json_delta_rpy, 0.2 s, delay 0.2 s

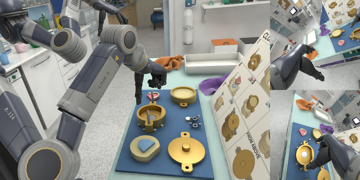R 510 -151 117, 0 0 -100, 82 58 0, 67, tips 15 -8 124, 15 103 125, 6 44 74, -10 40 66, -22 39 59. L 460 181 262, 0 0 -100, -98 17 0, 96, tips 15 12 123, 21 -106 124, 4 -106 125, -13 -107 122, -28 -104 102. Base. Camera 365 -688 433, 16 87 -47, 97 -24 -11

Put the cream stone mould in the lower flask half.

{"right": {"position": {"x": -1.1, "y": -2.6, "z": -0.8}, "rotation": {"roll": 0.0, "pitch": 0.1, "yaw": -1.5}, "grip": 0.58, "thumb": {"thumb_x": -0.1, "thumb_y": 15.1, "thumb_z": 2.0}, "index": {"index_x": -1.1, "index_y": -14.2, "index_z": 2.1}}}
